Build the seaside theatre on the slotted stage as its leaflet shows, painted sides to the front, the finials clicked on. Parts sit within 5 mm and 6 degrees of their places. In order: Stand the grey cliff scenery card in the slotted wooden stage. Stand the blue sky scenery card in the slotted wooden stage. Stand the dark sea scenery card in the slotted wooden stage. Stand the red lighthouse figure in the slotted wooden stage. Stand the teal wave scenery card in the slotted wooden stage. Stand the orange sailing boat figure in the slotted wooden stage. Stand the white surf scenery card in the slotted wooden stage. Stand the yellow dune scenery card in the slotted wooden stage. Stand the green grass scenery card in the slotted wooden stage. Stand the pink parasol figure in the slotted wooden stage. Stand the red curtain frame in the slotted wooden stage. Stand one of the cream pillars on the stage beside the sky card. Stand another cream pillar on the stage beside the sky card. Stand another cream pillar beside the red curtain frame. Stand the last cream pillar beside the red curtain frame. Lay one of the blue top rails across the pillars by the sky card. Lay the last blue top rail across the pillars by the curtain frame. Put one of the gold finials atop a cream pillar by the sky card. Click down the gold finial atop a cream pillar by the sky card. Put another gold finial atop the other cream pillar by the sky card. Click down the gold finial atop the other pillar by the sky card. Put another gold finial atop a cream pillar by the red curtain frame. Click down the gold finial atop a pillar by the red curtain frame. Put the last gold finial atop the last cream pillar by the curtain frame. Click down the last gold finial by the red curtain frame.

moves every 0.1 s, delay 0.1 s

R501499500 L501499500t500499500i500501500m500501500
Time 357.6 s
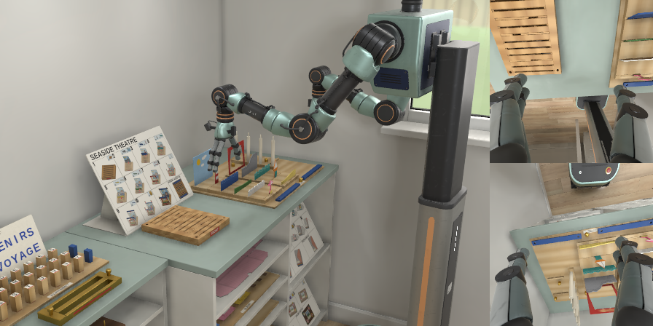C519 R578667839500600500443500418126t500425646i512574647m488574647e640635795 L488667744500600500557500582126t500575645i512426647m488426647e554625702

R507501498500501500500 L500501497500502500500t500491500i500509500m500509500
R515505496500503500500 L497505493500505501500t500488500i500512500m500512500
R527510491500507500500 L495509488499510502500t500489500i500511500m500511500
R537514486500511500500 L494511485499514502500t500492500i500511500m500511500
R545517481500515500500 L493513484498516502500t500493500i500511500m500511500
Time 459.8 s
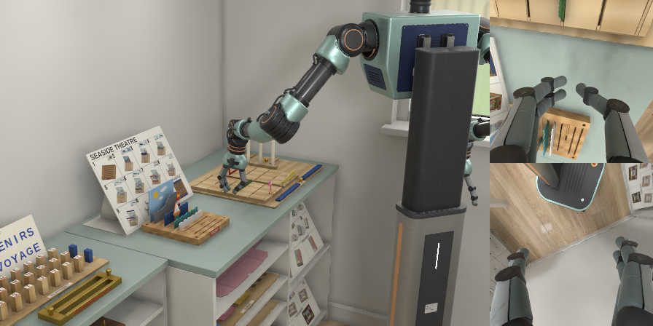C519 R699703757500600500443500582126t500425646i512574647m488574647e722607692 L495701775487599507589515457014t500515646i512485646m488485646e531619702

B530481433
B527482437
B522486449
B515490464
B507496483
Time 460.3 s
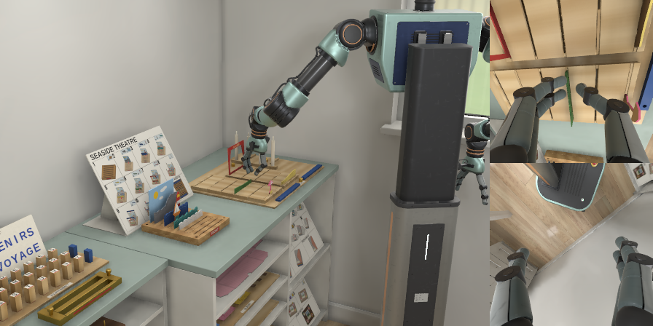C519 R712704761500600500460500592126t500425646i512574647m488574647e720607691 L516701819488599508579515440014t500515646i512485646m488485646e535619739

hold
hold
hold
hold
hold
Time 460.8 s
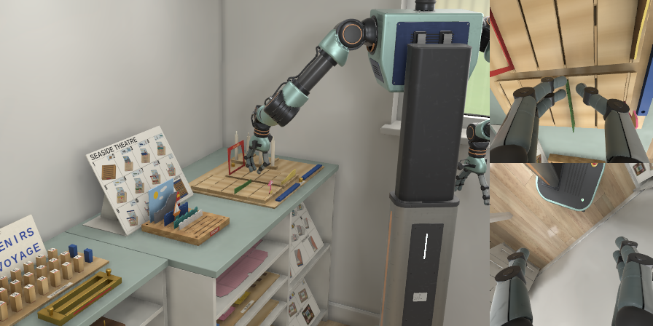C519 R711703760500600500461500592126t500425646i512574647m488574647e720607691 L516701820488599509578515440014t500515646i512485646m488485646e536619740

L510499505500499500500t500503500i500498500m500498500
L519499509500498500500t500505500i500496500m500496500
L530499513499497499500
L538499517499495499500
L545498521499493499500
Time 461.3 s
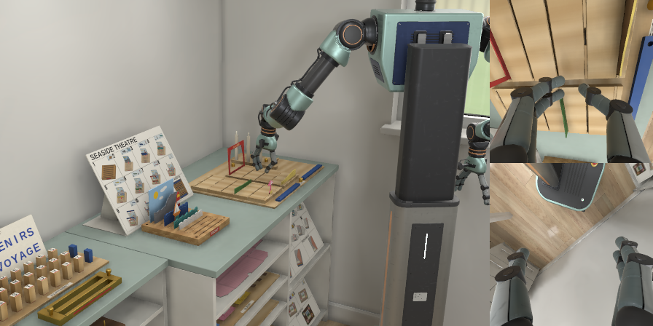C519 R712703760500600500461500592126t500425646i512574647m488574647e720607691 L527701825489599507581513443022t500520646i512482646m488481646e543625744

L548498523499492499500
L548499523499493499500
L546499521499494499500
L537499516499495499500
L528499512
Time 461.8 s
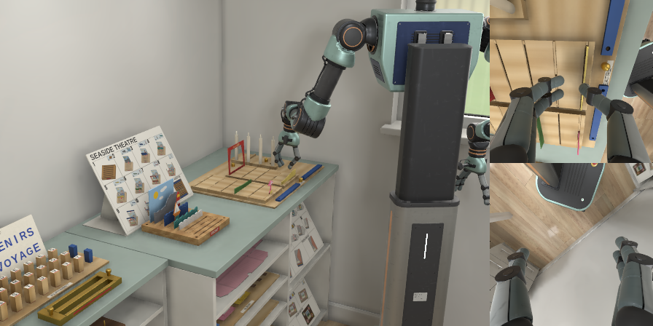C519 R712703760500600500461500592126t500425646i512574647m488574647e720607691 L550700836490599505588511453022t500520646i512481646m488481646e563635755

L516500507500498500500
hold
L501499500
L500499499
hold
hold
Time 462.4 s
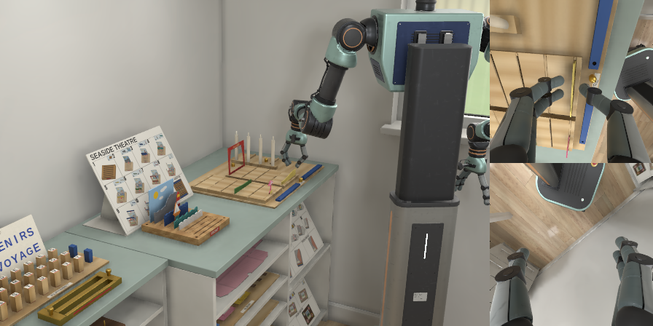C519 R712703760500600500461500592126t500425646i512574647m488574647e720607691 L554700838490599504588511455022t500520646i512481646m488481646e567636757

hold
hold
L499500499
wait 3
L500505499t500495500i500504500m500505500
L500510499
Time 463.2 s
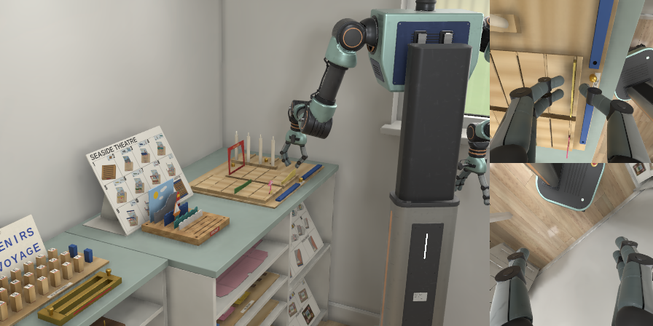C519 R712703760500600500461500592126t500425646i512574647m488574647e720607691 L554701838490599504588511455022t500520646i512481646m488481646e567636756

L501515499t500495500i500504500
L500517499t500495500i500504500m500505500
L500516498t500495500i500504500m500505500
L500511499t500495500i500504500m500505500
L501505500t500495500i500505500m500505500
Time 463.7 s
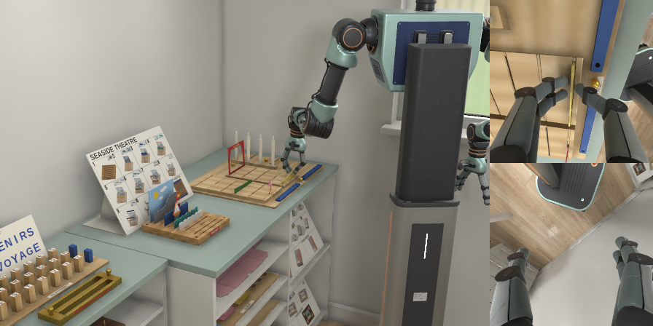C519 R712703760500600500461500592126t500425646i512574647m488574647e720607691 L554709837490599504588511455007t500512646i512487646m488489647e569636757

Lt500495500i500505500m500505500
Lt500495500i500505500m500505500
Lt500500499i500505500m500500499
L500495499t500488493i500508496m500510495
L500490499t500476485i500517490m500519490
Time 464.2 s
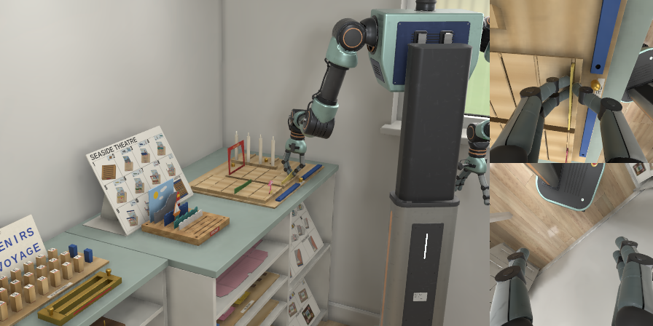C519 R712703760500600500461500592126t500425646i512574647m488574647e720607691 L554709837490599504588511455000t500509646i512492647m488492647e569636757

L500483499t500468478i500523486m500525486
L499479499500501500500t500469480
L491480497500503500500
L481485494499506501500t500471481
L466490489498509502500
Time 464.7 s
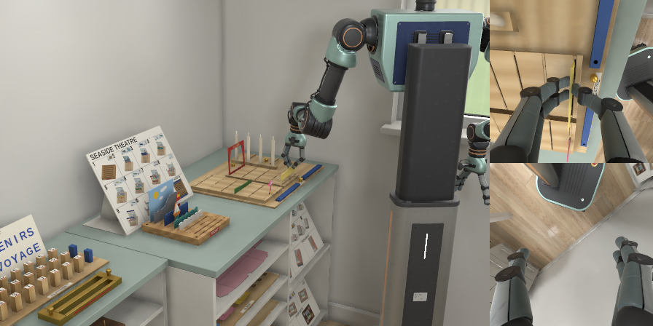C519 R712703760500600500461500592126t500425646i512574647m488574647e720607691 L552701836490599505587511452000t500506644i512493646m488493646e563635755

L454493485498512502500
L447493483498513502500
L450492484498512502500
L462493488498508501500
L474495492499505501500
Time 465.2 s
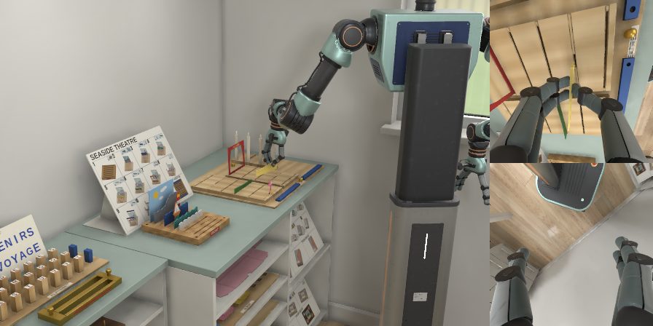C519 R712703760500600500461500592126t500425646i512574647m488574647e720607691 L528697829487599503575512435000t500506644i512493646m488493646e544626749

L488497496
L497498498
hold
hold
hold
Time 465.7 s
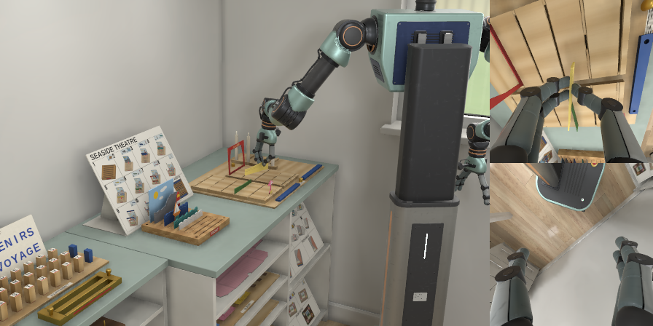C519 R712703760500600500461500592126t500425646i512574647m488574647e720607691 L523696828487599503573512433000t500506644i512493646m488493646e542624749

B499500508
B499500521
B499499536
B499499550
B498499560
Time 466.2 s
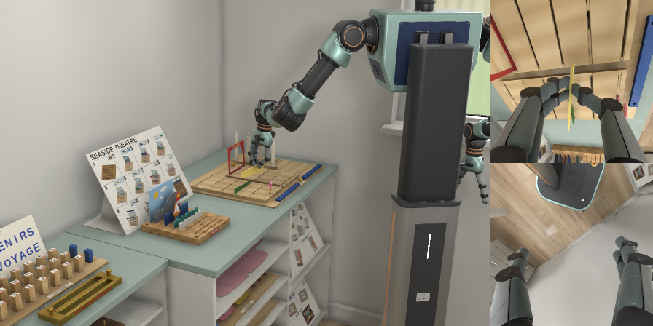C519 R709703765500600500453500588126t500425646i512574647m488574647e724607697 L515696815487599502579512440000t500506644i512493646m488493646e541624738

B498499570
B498498573
B498498576
L501499500 B498499572
B498499567
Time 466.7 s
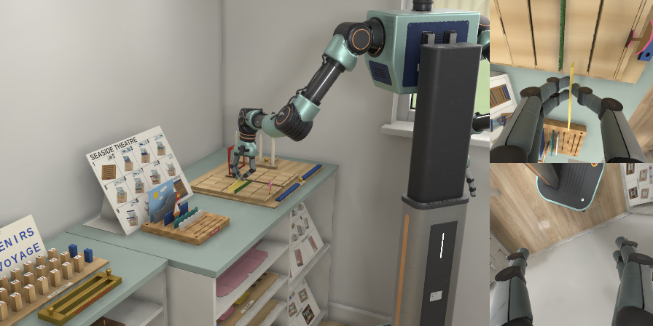C519 R700703779500600500431500573126t500425646i512574647m488574647e732607717 L499696777487599499592512463000t500506644i512493646m488493646e545624709

B498499560
B498499548
B499499534
B500500519
hold
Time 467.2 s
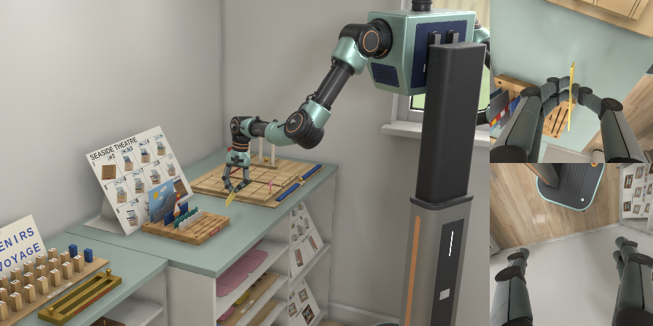C519 R693703785500600500421500561126t500425646i512574647m488574647e734607729 L495696752487599497597512477000t500506644i512493646m488493646e550624692

hold
hold
hold
hold
L495500494500501500500t500472482i500524486
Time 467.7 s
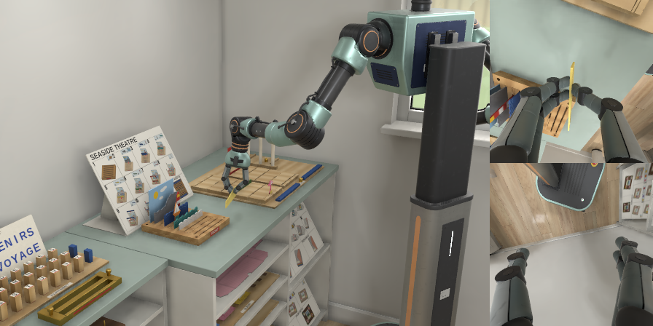C519 R692703786500600500421500561126t500425646i512574647m488574647e734607729 L495696752487599496597512477000t500506644i512493646m488493646e550624692

L489501487500503500500
L480502479500505500500
L474503472500508501500
L469504467500510501500
L467505465500511501500
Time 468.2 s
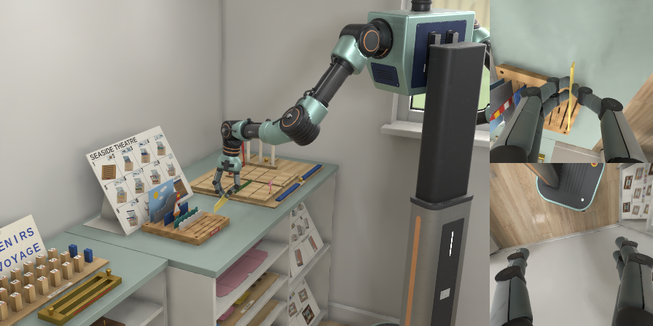C519 R692703785500600500421500561126t500425646i512574647m488574647e734607729 L484698740486599498594512467000t500506644i512493646m488493646e544618686

L467505466500511501500
L470506468500510501500
L475506474500508501500
L483505482500505501500
L490502491
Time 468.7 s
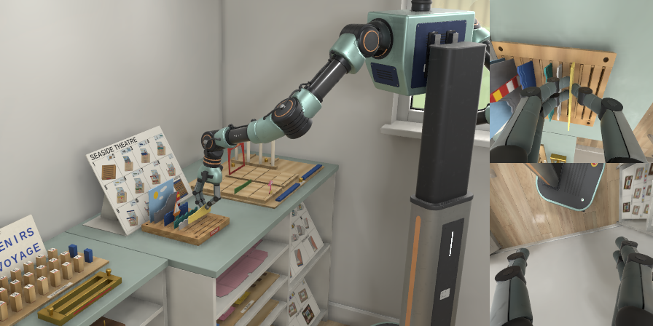C519 R692703785500600500421500561126t500425646i512574647m488574647e734607729 L469702726485599500587513453000t500506644i512493646m488493646e539613686

L496500496
L500500500500500500500
L502499500
hold
hold
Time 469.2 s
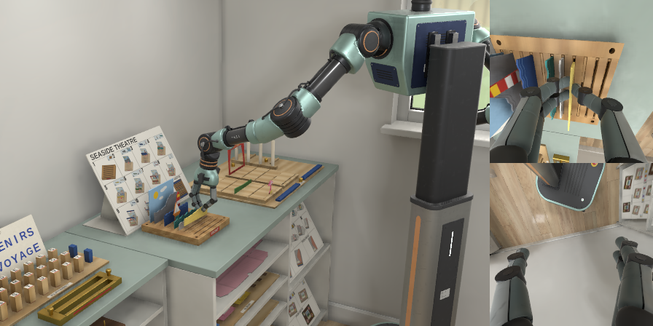C519 R692703785500600500421500561126t500425646i512574647m488574647e734607729 L468702725485599500587513452000t500506644i512493646m488493646e539613686

hold
hold
L501499501
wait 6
L501500501
L500502501500500501500
L500504501
L500504500500500501500
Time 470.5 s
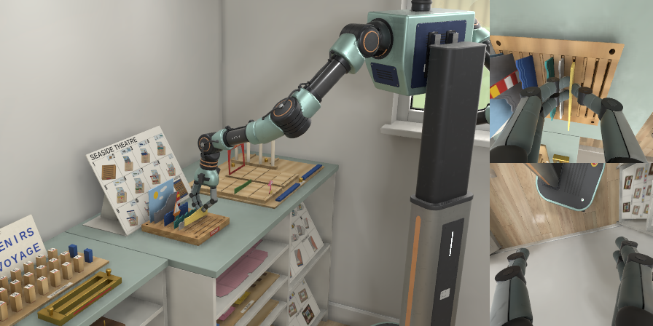C519 R692703785500600500421500561126t500425646i512574647m488574647e734607729 L468703725484599500587514452000t500506644i512493646m488493646e539613687

L501504500
L501504500
L502505501
L502504502
L502502502501500500500
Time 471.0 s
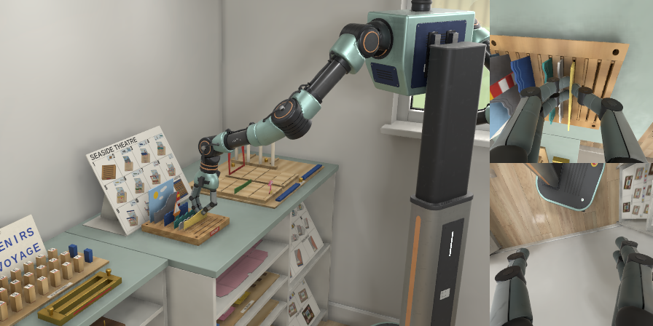C519 R692703785500600500421500561126t500425646i512574647m488574647e734607729 L468706725484599501587514452000t500506644i512493646m488493646e540615689

L501501501502500499500
L500501499503500499500
L500502499504500499500
L500503499503500499500
L500504499502501499500
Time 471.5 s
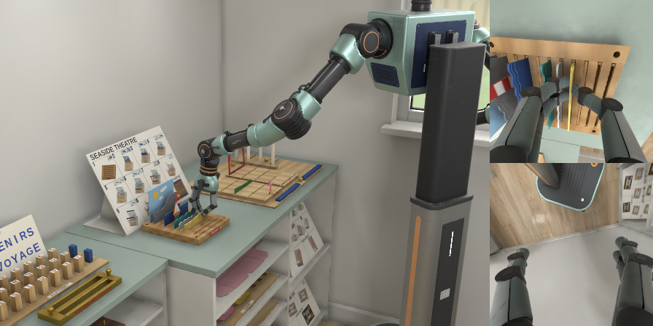C519 R692703785500600500421500561126t500425646i512574647m488574647e734607729 L468708725485599505587515453000t500506644i512493646m488493646e539615689

L501504499
L501501500501500499500
L501501500
hold
hold
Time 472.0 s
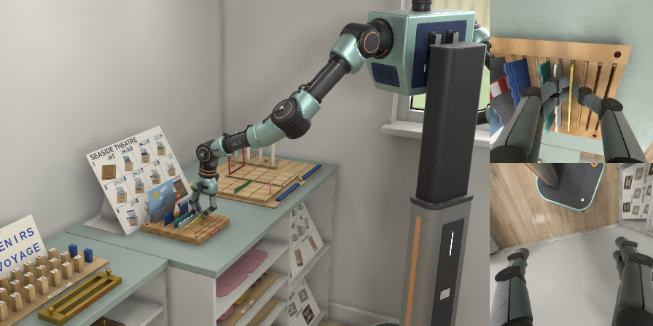C519 R692703785500600500421500561126t500425646i512574647m488574647e734607729 L468709725487599507587515453000t500506644i512493646m488493646e539615690

L501500500t500484492i500514493m500515493
Lt500498499i500502499m500502499
L501499500t500501500i500499500m500499500
Lt500502500i500497500m500497500
L502499499t500503500i500496500m500496500
L503499499t500505500i500494500m500495500
Lt500506500i500494500m500494500
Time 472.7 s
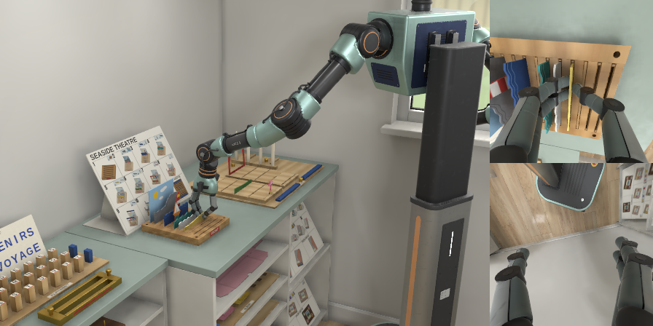C519 R692703785500600500421500561126t500425646i512574647m488574647e734607729 L468709725487599507587515453004t500510645i512489646m488489646e539615689

L502497499i500494500m500495500
L501489500i500495501m500495501
L501482501i500496501
L504482507i500500501m500500501
L508486515i500502500m500502500
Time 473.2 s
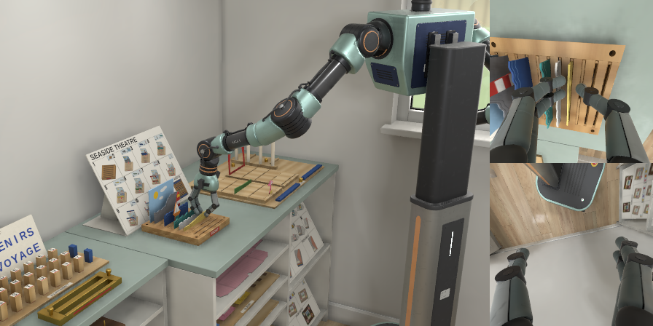C519 R692703785500600500421500561126t500425646i512574647m488574647e734607729 L469704725487599507587515453015t500515645i512483646m488483647e539612685

L513491529
L518493539499499499500
L521495546
L521497549
L522499551
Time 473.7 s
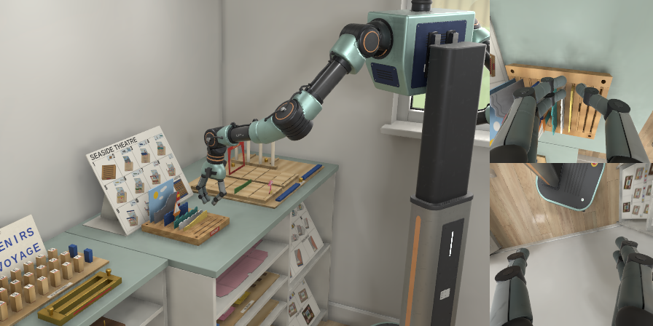C519 R692703785500600500421500561126t500425646i512574647m488574647e734607729 L477700742488599506587514453014t500515645i512485647m488485647e542618692

L522499550
L522499551500499499500
L521499549499499499500
L522500550
L522500550500500499500
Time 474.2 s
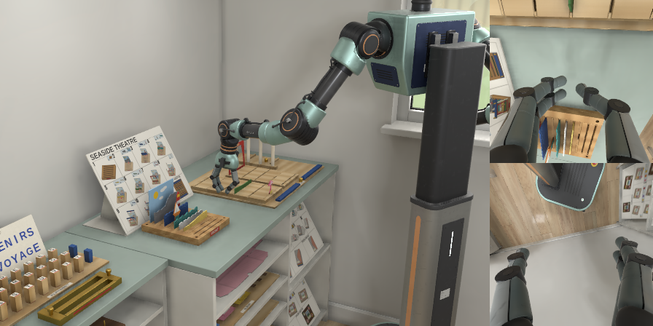C519 R692703785500600500421500561126t500425646i512574647m488574647e734607729 L488700769489599505588512454013t500515645i512485647m488485647e549627712

L521499549500500499500
L521499549
L522500550
L521500547500499499500
L518499539
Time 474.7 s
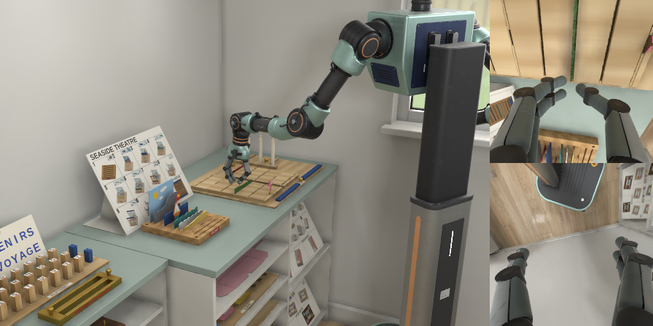C519 R692703786500600500421500561126t500425646i512574647m488574647e734607729 L499701795490599505588511454013t500515645i512485647m488485647e556628735

L513499527500500500500
L507499515
L503499506
hold
hold
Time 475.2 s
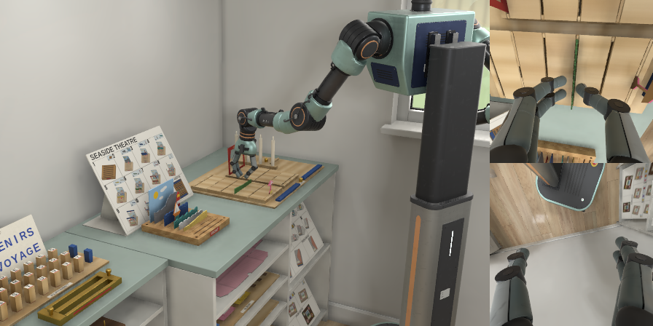C519 R692703786500600500421500561126t500425646i512574647m488574647e734607729 L503701805491599505588510455013t500515645i512485647m488485647e557626742

hold
hold
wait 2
L500499498
hold
hold
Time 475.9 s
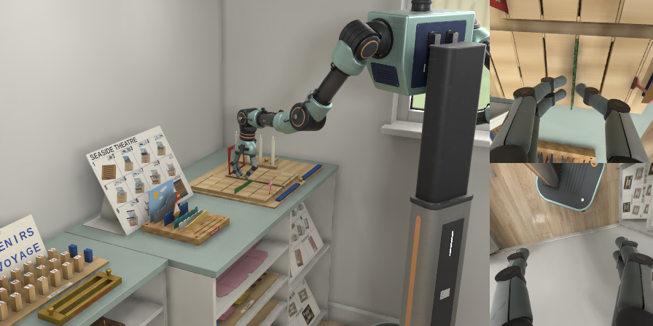C519 R692703786500600500421500561126t500425646i512574647m488574647e734607729 L503701805491599505588510455013t500515645i512485647m488485647e557627741

hold
L501505499
L501511499
L501516499
L501518499
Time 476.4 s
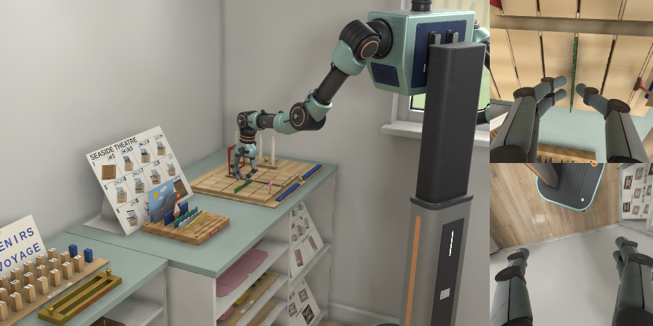C519 R692703786500600500421500561126t500425646i512574647m488574647e734607729 L503705805491599505588510455013t500515645i512485647m488485647e557626743

L501515499
L502511499
L501505499
hold
Lt500501501
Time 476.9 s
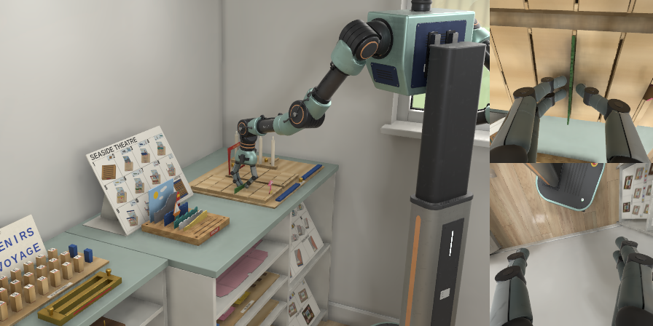C519 R692703786500600500421500561126t500425646i512574647m488574647e734607729 L503711804491599505588510455013t500515645i512485647m488485647e557625744

hold
hold
Lt500495500i500505500m500505500
hold
Lt500494500i500505500m500505500
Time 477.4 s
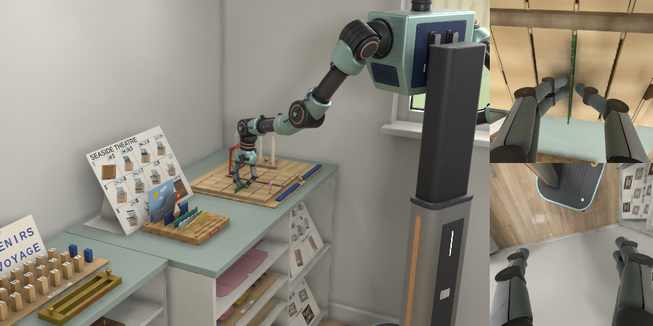C519 R692703786500600500421500561126t500425646i512574647m488574647e734607729 L503711804491599505588510455008t500513646i512488647m488488647e557625744

Lt500495500i500505500m500506500
Lt500495500i500505500m500506500
L501499500t500495500i500505500
Lt500493497i500505498m500506497
Lt500481489i500514493m500515492
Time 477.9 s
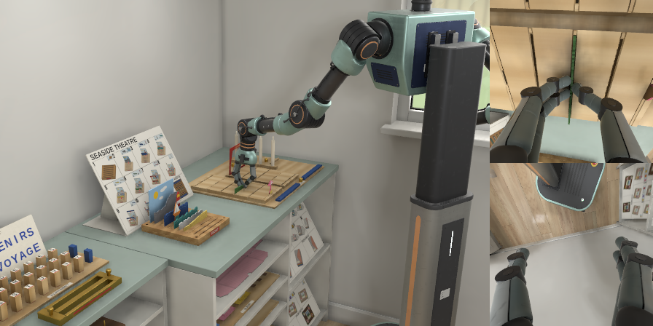C519 R692703786500600500421500561126t500425646i512574647m488574647e734607729 L503710804491599505588510455000t500508647i512492647m488492648e557625744

Lt500471480i500523487m500524486
Lt500470479i500524486m500526485
Lt500470480i500525486m500526485
hold
L500498499t500471480
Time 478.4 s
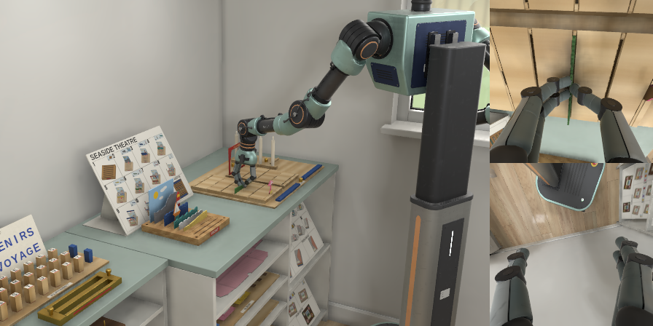C519 R692703786500600500421500561126t500425646i512574647m488574647e734607729 L503711804491599505588510455000t500506645i512493646m488493647e557625745

L500494499m500527485
L501489499
L501482499
L500478497
L498482491
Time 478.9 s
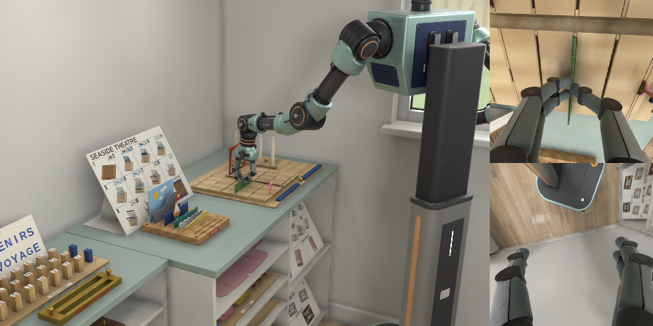C519 R692703786500600500421500561126t500425646i512574647m488574647e734607729 L503704804491599505588511455000t500506645i512493646m488493647e558627742

L495489483499500500500
L492495470
L488497459499499500500
L486499451499499500500
L485498450499500500500
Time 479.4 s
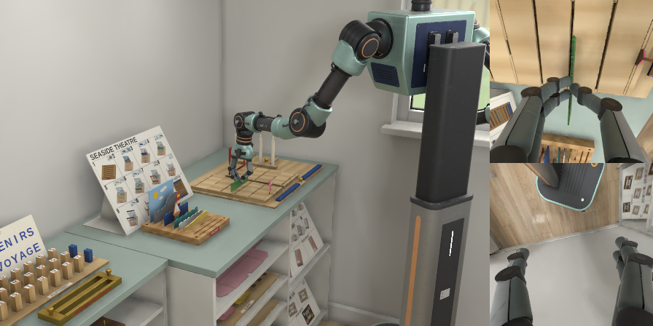C519 R692703786500600500421500561126t500425646i512574647m488574647e734607729 L498701788490599503589510455000t500506645i512493646m488493647e555630727

L485498449498500500500
L485498449
L485498450499500501500
L484498449499500501500
L484498449499500500500
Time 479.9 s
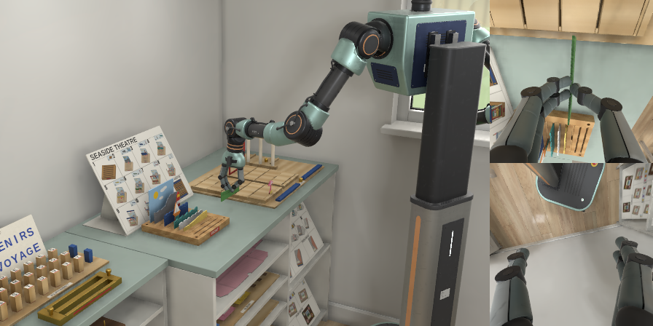C519 R692703786500600500421500561126t500425646i512574647m488574647e734607729 L490701761489599501589510455000t500506645i512493646m488493647e549626704

L484497449499501500500
L484497449499501501500
L484498450499501501500
L483499450
L482499449499502500500
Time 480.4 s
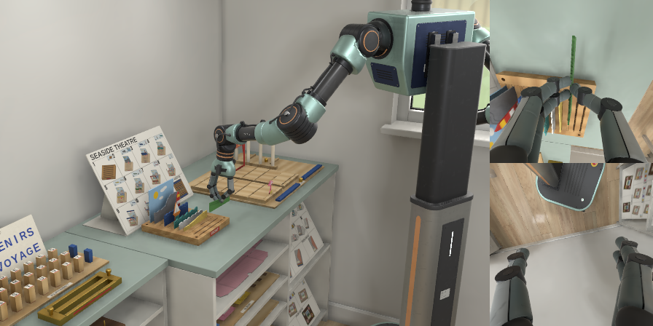C519 R692703785500600500421500561126t500425646i512574647m488574647e734607729 L481700735489599499588510453000t500506645i512493646m488493647e542615685

L482500451t500471481i500526485
L483503454499501501500
L487504464
L491504474
L496502485
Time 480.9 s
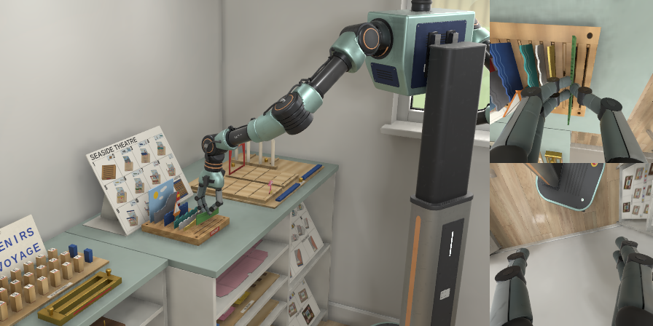C519 R692703785500600500421500561126t500425646i512574647m488574647e734607729 L472702714488599499587510452000t500506645i512493646m488493647e539607677

L499501495
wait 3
L501499500
hold
hold
L502498501
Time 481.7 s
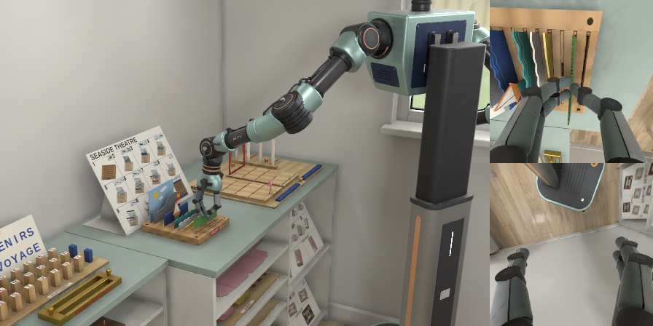C519 R692703785500600500421500561126t500425646i512574647m488574647e734607729 L472703712488599499587510452000t500506645i512493646m488493647e539607677

hold
hold
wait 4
L500500501
L500502502501501501500
L500504502
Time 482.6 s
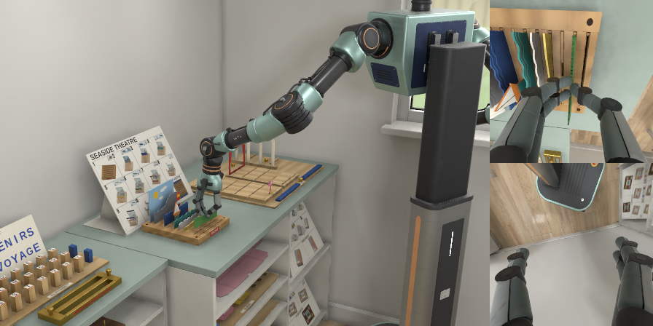C519 R692703785500600500421500561126t500425646i512574647m488574647e734607729 L472703713487599499587511451000t500506645i512493646m488493647e539607677

L501505501
L501505501
L501504500
L501504501t500472481i500526484m500527484
L502503502
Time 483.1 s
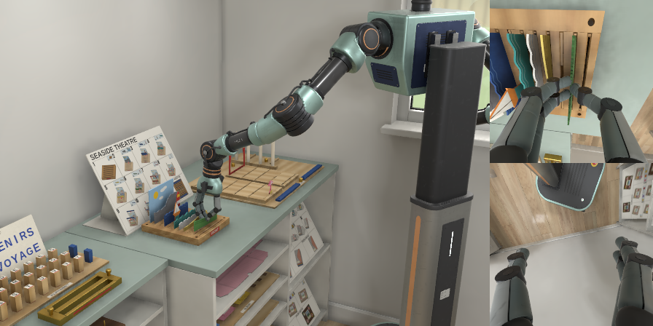C519 R692703785500600500421500561126t500425646i512574647m488574647e734607729 L472706713487599500587511451000t500506645i512493646m488493647e540609679

L502502503
L501502501502500499500
L501503501504500499500
L501504500504500499500
L501504500503500498500
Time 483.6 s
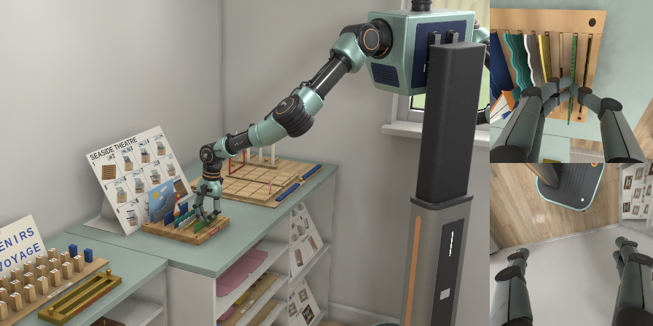C519 R692703785500600500421500561126t500425646i512574647m488574647e734607729 L472708713488599503587512452000t500506645i512493646m488493647e540610680

L501505500
L501505501501500499500
L501503501501500500500
L501500501
hold
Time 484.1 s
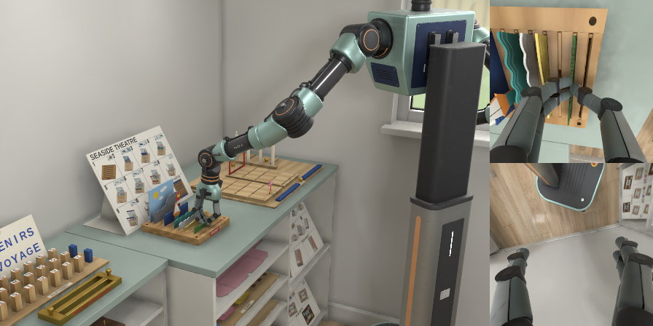C519 R692703785500600500421500561126t500425646i512574647m488574647e734607729 L472710713490599506587512452000t500506645i512493646m488493647e540611681

hold
hold
Lt500479488i500519490m500520490
Lt500494498i500506498m500506498
Lt500501500i500499500m500499500
